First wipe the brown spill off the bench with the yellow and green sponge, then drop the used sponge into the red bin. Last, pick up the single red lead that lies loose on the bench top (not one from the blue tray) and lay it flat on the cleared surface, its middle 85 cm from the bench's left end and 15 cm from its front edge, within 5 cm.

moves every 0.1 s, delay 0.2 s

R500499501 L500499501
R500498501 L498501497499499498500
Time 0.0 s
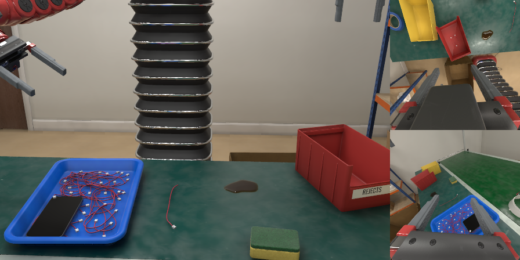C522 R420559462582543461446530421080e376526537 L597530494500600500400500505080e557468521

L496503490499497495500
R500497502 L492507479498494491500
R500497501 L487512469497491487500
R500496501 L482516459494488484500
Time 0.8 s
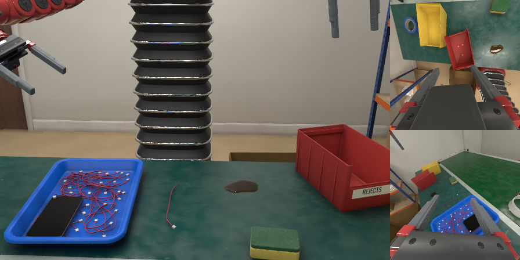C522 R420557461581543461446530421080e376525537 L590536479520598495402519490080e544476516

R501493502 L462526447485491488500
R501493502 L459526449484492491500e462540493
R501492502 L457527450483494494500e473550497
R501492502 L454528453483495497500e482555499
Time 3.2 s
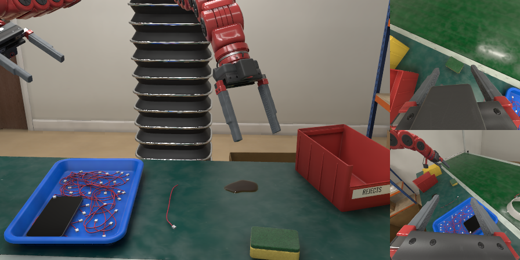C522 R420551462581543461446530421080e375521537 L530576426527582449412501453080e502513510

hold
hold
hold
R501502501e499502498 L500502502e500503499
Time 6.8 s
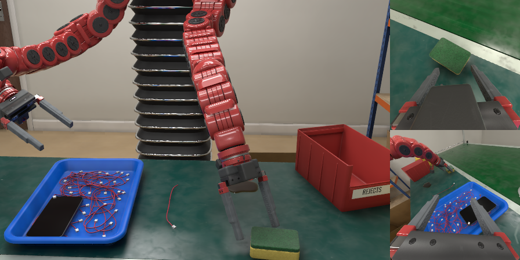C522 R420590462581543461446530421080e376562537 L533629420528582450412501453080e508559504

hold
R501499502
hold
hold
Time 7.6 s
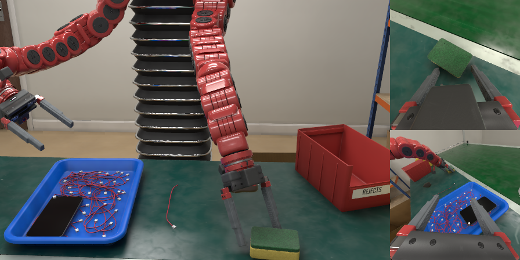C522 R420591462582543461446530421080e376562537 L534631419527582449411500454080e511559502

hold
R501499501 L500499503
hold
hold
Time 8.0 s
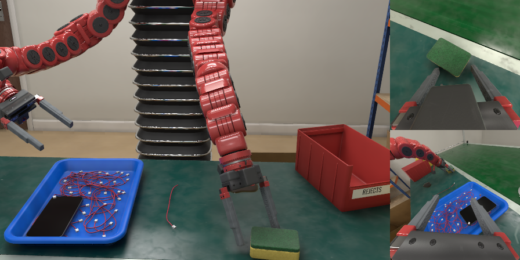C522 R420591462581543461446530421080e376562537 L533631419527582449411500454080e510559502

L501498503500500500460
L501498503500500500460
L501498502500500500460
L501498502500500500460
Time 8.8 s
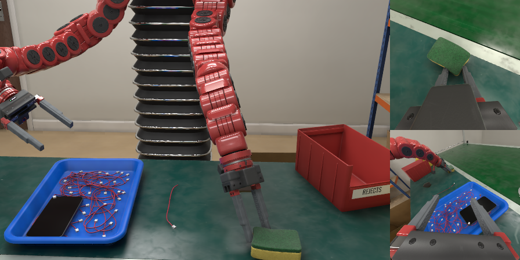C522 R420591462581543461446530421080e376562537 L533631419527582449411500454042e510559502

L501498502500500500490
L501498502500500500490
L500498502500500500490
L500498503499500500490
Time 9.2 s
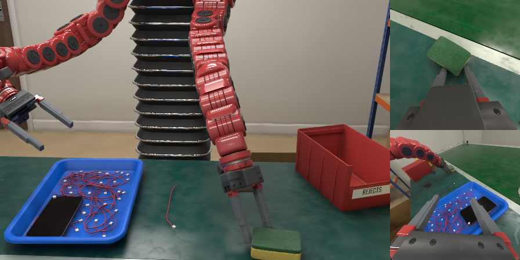C522 R420591462581543461446530421080e376562537 L533631419527582449411500454037e510559502

L501498503499500500490
L501499503500500500490
L501499502500500500490
hold
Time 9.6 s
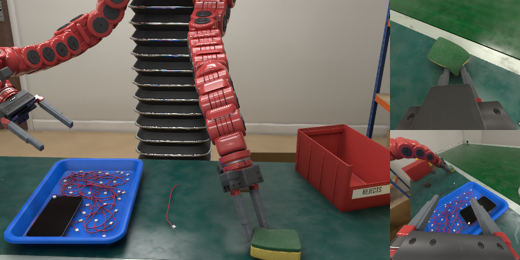C522 R420591462581543461446530421080e376562537 L533631419527582449411500454021e510559502

L501498503
L500498503
hold
hold
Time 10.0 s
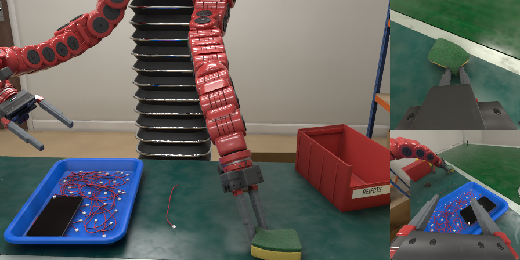C522 R420591462581543461446530421080e376562537 L533631419527582449411500454019e510559502

L502495506501502500500
L504490509501506501500e500493506
L504488516502513501500e500480509
L504491523503520501500e506476513
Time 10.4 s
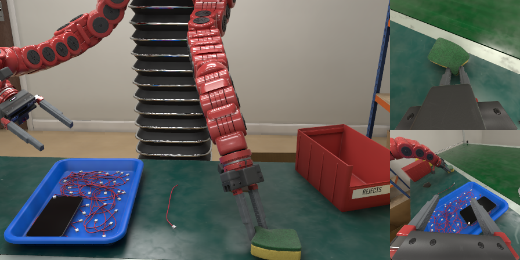C522 R420591462581543461446530421080e376562537 L533630420526582449411501455019e510559502

L504495531505527501500e515472515
L505497536506532501500
L506499539506535500500e537466511
L503500539506536501500e544466508
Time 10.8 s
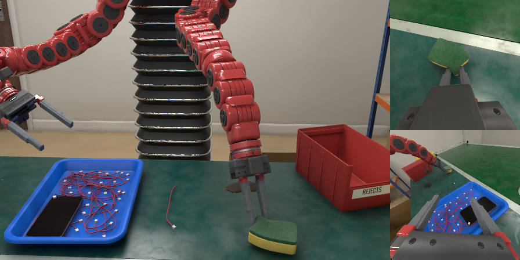C522 R420591462582543461447530421080e376562537 L535628427513584448403501476019e511551506

L502500534505532501500e541476506
L502500528505527501500
R501499501 L503504520503518501500
L504507514502510500500
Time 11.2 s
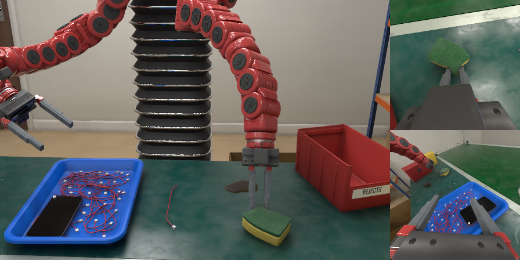C522 R420591462581543461446530421080e376562537 L535629439494587451401501514019e523540510

L503507508501505500500
L502504504501502500500
hold
hold
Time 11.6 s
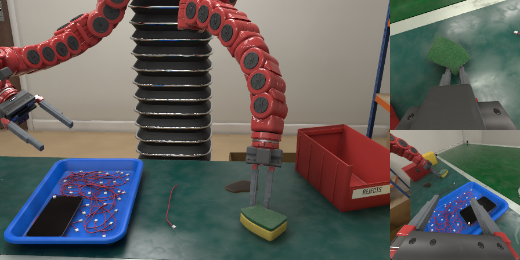C522 R420591462581543461446530421080e375562537 L536631443488588454403500526019e529539511

L501499501
hold
L501499501500500500540
L501499501500500500540
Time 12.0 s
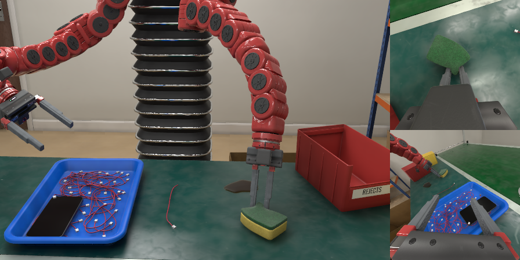C522 R420591462581543461446530421080e376562537 L536631443487588455404500527019e529540511

L501499501500500500540
L501499501500500500540
L500499501500500500534
hold
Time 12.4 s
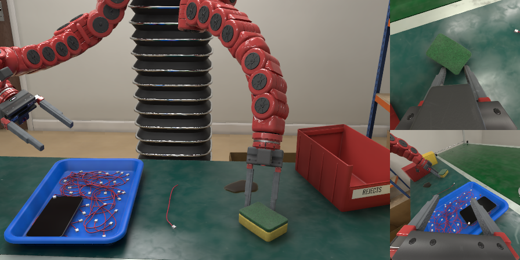C522 R420591462581543461446530421080e376562537 L536631443487588455404500527053e529540511

hold
hold
L501494501
L501484501
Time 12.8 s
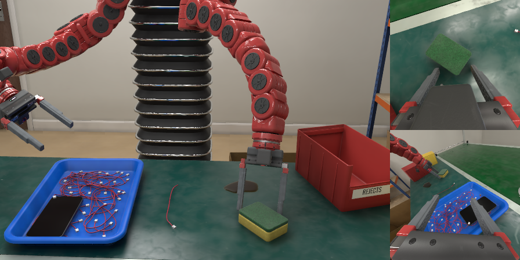C522 R420591462581543461446530421080e376562537 L536631443487588455404500527080e529540511

L500474500500497500500
L498467498500492500500e492478503
L498468495501483500500e488475500
L498474491501473500500e480479496
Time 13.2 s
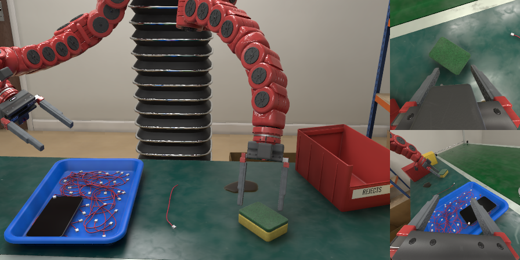C522 R420591462581543461446530421080e376562537 L536626443488588454403500525080e529537512

L500482491501465500500e471488494
L499485492500461500500e462496494
L500487494500459500500
L500488495500460500500
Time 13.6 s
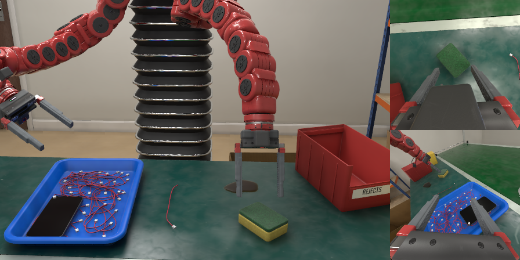C522 R420591462581543461446530421080e375562537 L536618441502589454400500496080e523530512

L499489494499465499500
L496492496500473499500
L496496498500482499500
hold
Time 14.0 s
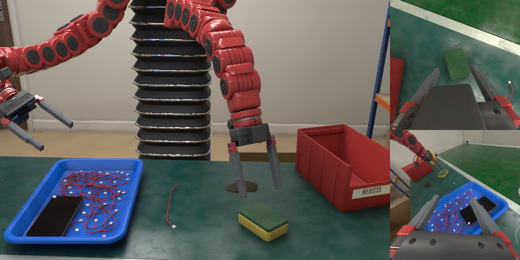C522 R420591462581543461446530421080e376562537 L536615439520589459411499455080e509534511

L500499500
hold
hold
hold
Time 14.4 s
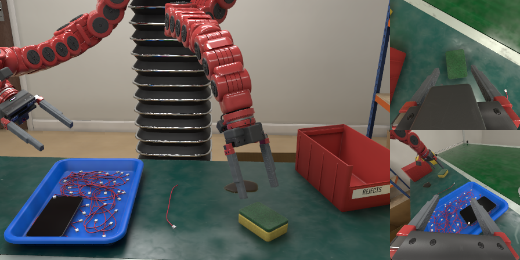C522 R420591462581543461446530421080e376562537 L535614438525589462417500445080e503538510

hold
hold
L502499501
hold
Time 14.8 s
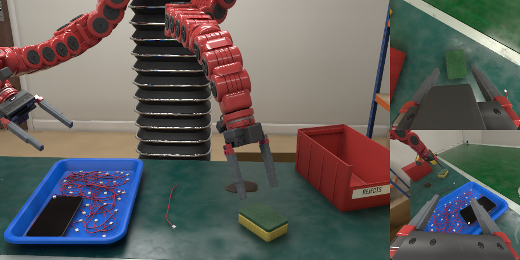C522 R420591462581543461446530421080e375562537 L535614438526589462417500445080e503539510

L503499500
hold
L501499501
hold
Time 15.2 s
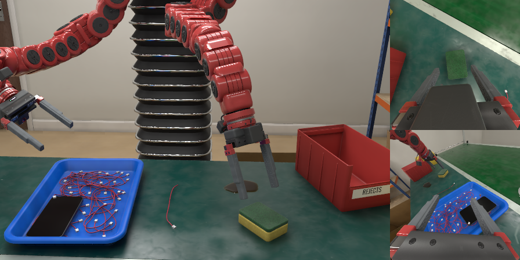C522 R420591462581543461446530421080e376562537 L535614438526589462417500445080e504539510

hold
L502505497500498500500
L503512492500497500500
L504520490500496500500
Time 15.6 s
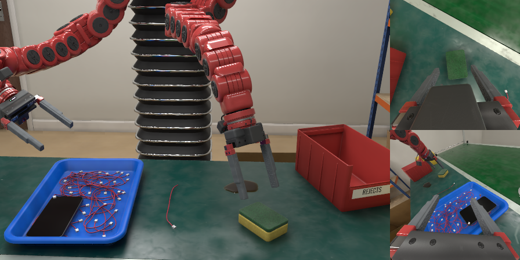C522 R420591462581543461446530421080e376562537 L535614438526589462417500445080e504539510

L505526491
L504528493
L505528495
L505524496
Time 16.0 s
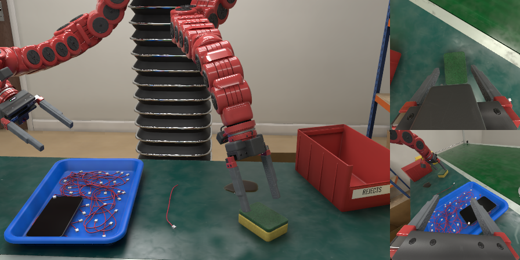C522 R420591462581543461446530421080e376562537 L536621434527589463419501441080e505544507

L504519496
L503512498
L501506500
hold
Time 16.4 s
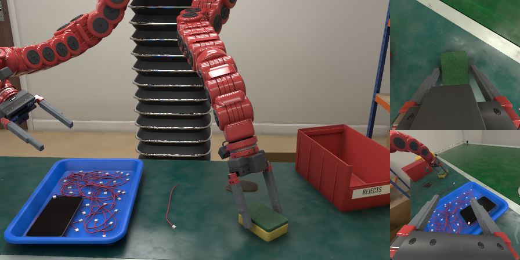C522 R420591462581543461446530421080e376562537 L537629432527589463419501441080e508552505

hold
hold
hold
L501498501499499500470
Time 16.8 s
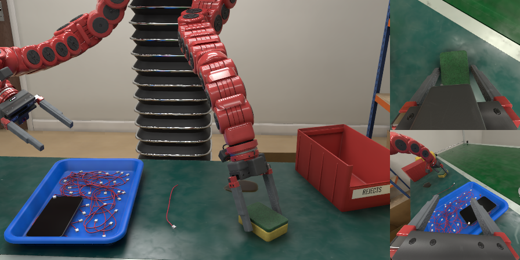C522 R420591462581543461446530421080e376562537 L537631432527589463419500441080e509553504

hold
hold
L501499501500500500500
L501500501500500500496
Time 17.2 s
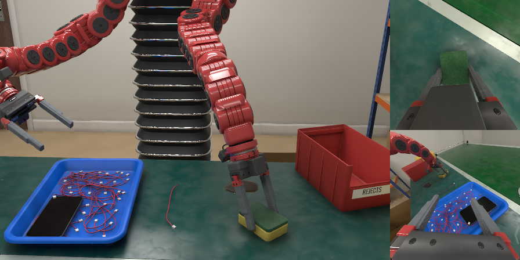C522 R420591462581543461446530421080e376562537 L537630432527589462419500441055e508553505

hold
L501499501500500500490
Le502508500
L501499501500500500507
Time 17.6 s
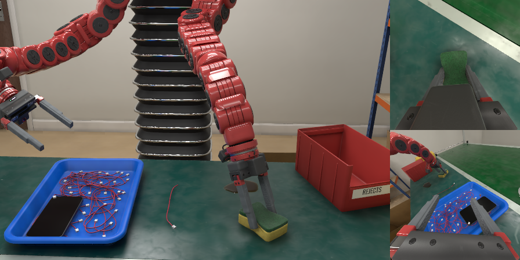C522 R420591462581543461446530421080e376562537 L537630432527589462419500441044e508553505

hold
hold
hold
L501498501500500500497
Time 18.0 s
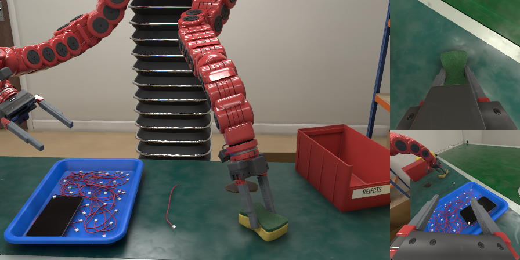C522 R420591462581543461446530421080e375562537 L537630432528589463419500441051e509555505

hold
Le503509501
L501499501500500500490e504512503
L501499501e506518504
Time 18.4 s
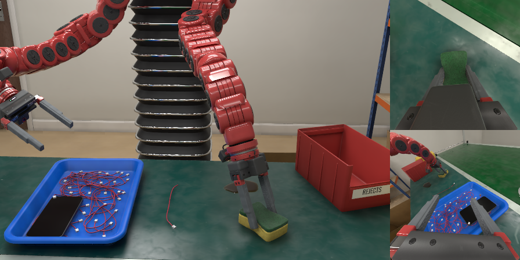C522 R420591462581543461446530421080e376562537 L538630432528589463419500441050e509555505

L501501502500500500507e505514502
Le503507501
L501500501
hold
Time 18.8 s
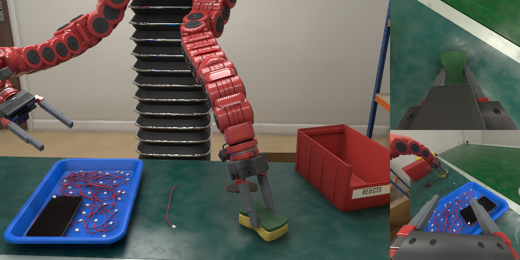C522 R420591462581543461446530421080e376562537 L538630432528589463419500441042e510559506

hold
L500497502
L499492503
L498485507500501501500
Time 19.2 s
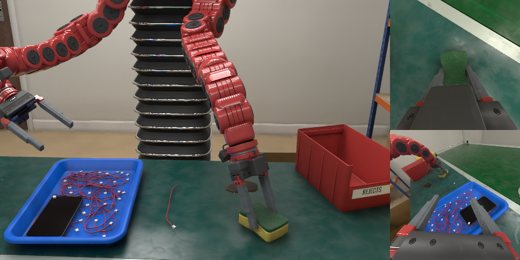C522 R420591462581543461446530421080e376562537 L538630432528589463420500441051e510560506

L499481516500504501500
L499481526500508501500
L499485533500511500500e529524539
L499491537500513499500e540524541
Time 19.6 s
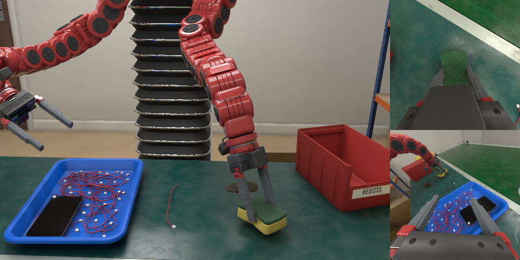C522 R420591462581543461446530421080e375562537 L537626435526589462418499442053e511561509

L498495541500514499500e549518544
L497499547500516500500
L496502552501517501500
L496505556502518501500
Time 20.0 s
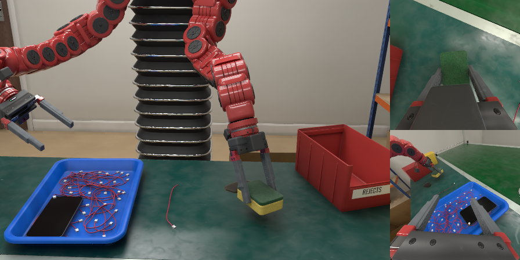C522 R420591462582543461447530421080e376562537 L537622446522588458411500454063e523569523

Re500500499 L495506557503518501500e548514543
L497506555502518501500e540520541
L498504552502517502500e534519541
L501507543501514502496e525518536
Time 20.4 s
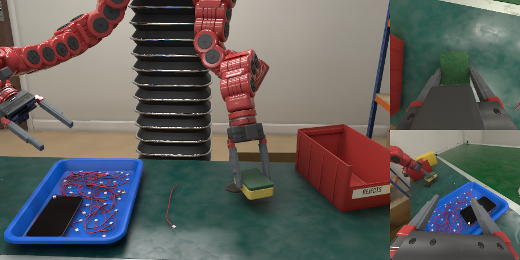C522 R420591462582543461447530421080e375562537 L535624464514588455404501473058e543572538

L504514534501510502500e517517531
L505517522501506502500
R500499501 L508518513501503501500
L506513506
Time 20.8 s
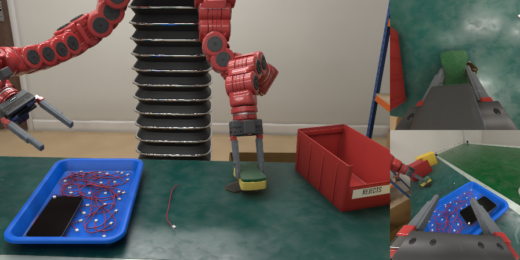C522 R420591462582543461446530421080e375562537 L536627478506588454401501488050e552578551

L504507503
L502502502
R501499501
hold
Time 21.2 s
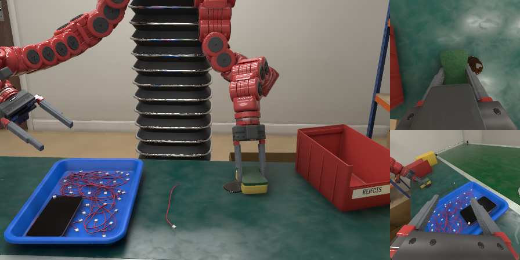C522 R420591462581543461446530421080e375562537 L537631480505589454401500490050e554581555

hold
L492500500
L483500499
L471500497
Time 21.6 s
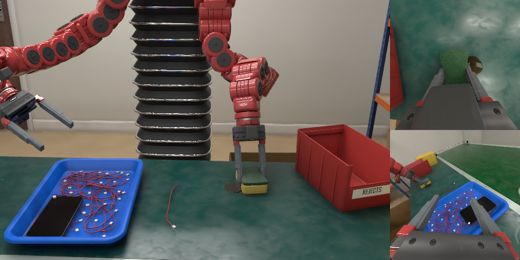C522 R420591462581543461446530421080e375562537 L537631480505589454401500490050e554581555

L462500496
L456499495
L456499494
L468499492
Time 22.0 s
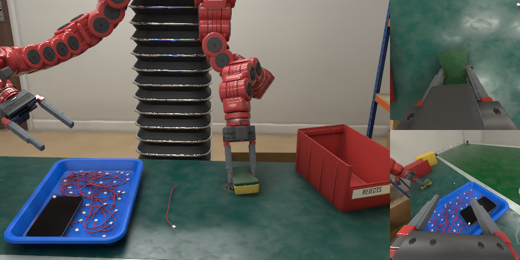C522 R420591462581543461446530421080e376562537 L529631479506589454401501489050e550582553

L484499492
R501498501 L505499495
L523500499
L536500503
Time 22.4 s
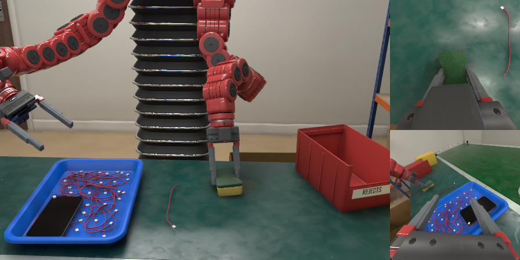C522 R420591462581543461446530421080e375562537 L520631477506589455401501489050e542583548

L542500505e527496514
R501499501 L539500506e524495513
L532499504
L523496501499499500500
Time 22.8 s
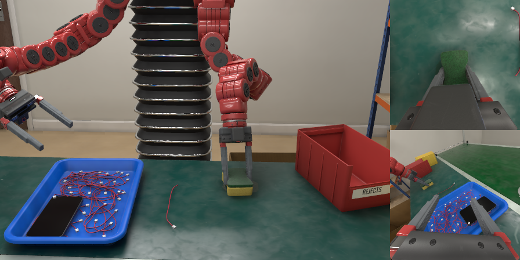C522 R420591462581543461446530421080e375562537 L529631477505589454401500490050e547583550

L516489497498499500500
L510476489496500499500
L505461480494500499500
L502449472492500499500
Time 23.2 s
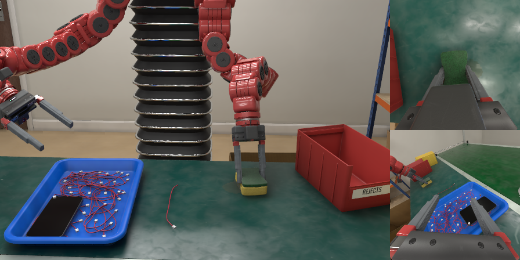C522 R420591462581543461446530421080e375562537 L537629477505588453401500489050e553581553

L500442468491500499500
R501499501 L500442468491500499500
L500445470492500499500
L500455476493500499500
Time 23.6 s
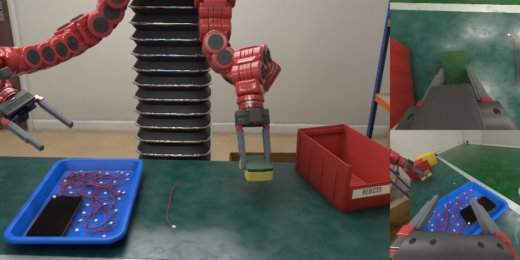C522 R420591462581543461446530421080e375562537 L537614468505584446401500489050e553575548

L500467483495500499500
L500479490
Le499494496
hold
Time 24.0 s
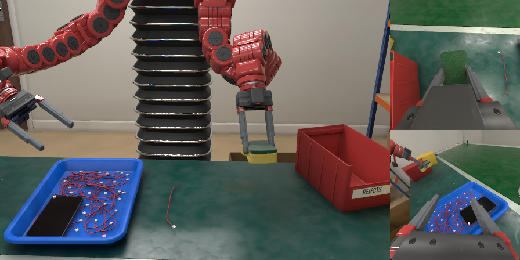C522 R420591462581543461446530421080e376562537 L537600460506580441401500490050e552568541

hold
hold
hold
hold
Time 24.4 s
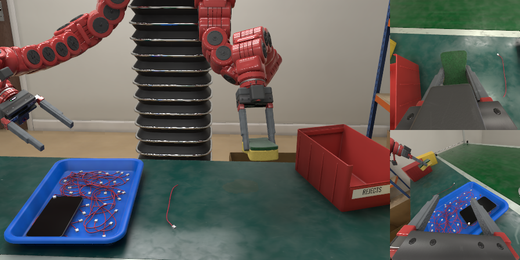C522 R420591462581543461446530421080e375562537 L537598459506580440401500490050e552566540

hold
L499499501
hold
hold
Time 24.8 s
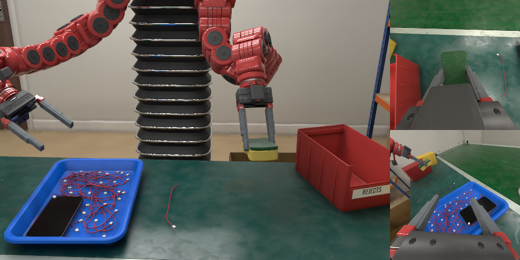C522 R420591462581543461446530421080e375562537 L537598459506580440401500490050e552566540

hold
hold
L503489502
L509481504
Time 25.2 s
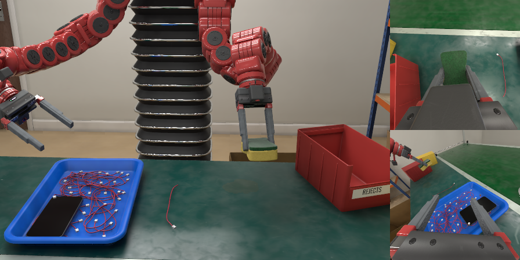C522 R420591462581543461446530421080e375562537 L537598459506580440401500490050e552566540

L526478509500498500500
L544484515502497500500
L560491520503496501500e534488519
L567496523504496501500
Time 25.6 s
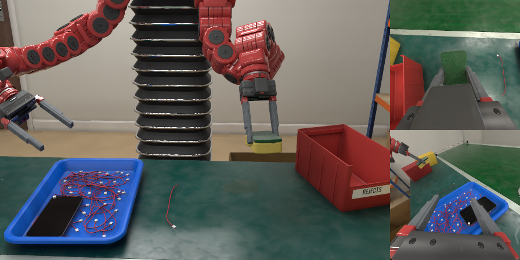C522 R420591462581543461446530421080e375562537 L541593460507580440401500489050e554564540

L569499524503496501500
L569500525503497500500
L569500525503496500500
L569500525504496500500
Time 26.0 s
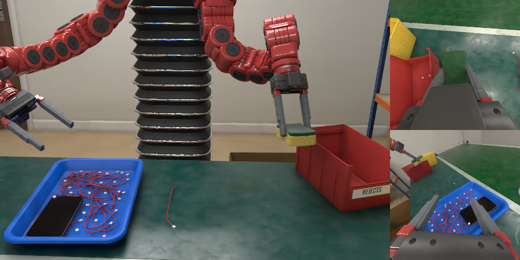C522 R420591462581543461446530421080e376562537 L562592467508582443401499485050e565560546

L566505523504496501500
L561513522504496500500
L548527517e512517510
L532537512
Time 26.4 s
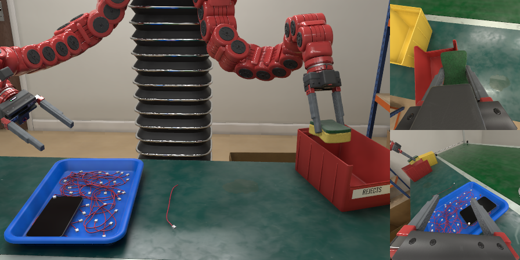C522 R420591462581543461446530421080e376561537 L585593474510585448402499481050e575559553

L517539507
L507532503
L501520502
hold
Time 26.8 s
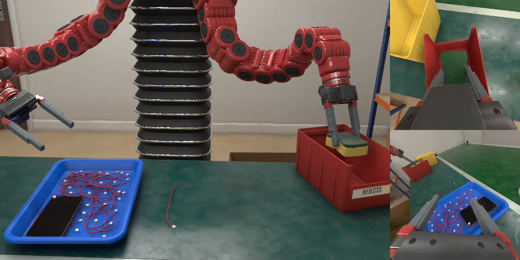C522 R420591462581543461446530421080e375562537 L596605478511586449402500479050e578565556

hold
hold
hold
hold
